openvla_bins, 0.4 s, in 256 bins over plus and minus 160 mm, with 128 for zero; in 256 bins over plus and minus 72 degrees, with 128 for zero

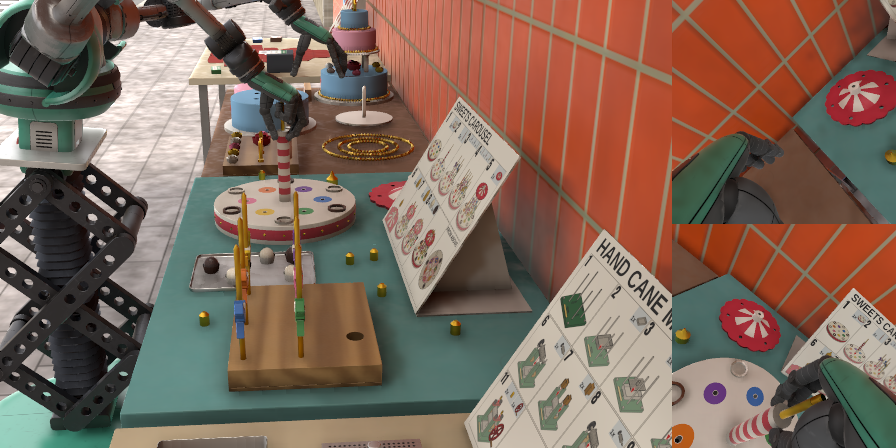R -110 -186 1626, 1 93 37, 100 -4 7, 15, tips 13 32 124, 25 63 126, 5 60 124, -10 43 56, -22 42 51. L -45 -372 1941, 0 93 37, -100 -4 8, 96, tips 15 12 123, 21 -106 124, 4 -106 125, -13 -107 122, -28 -104 102. Base. Camera 573, -1 -93 -37

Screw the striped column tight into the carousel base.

127 128 128 129 192 153 0 128 128 128 128 128 128 128 128 128 128 128 128 128 128 128 128 128 128 128 128 128 255 128 128 128 128 128 128 128 128 128 128 128 128 128 128 128 128 128 128
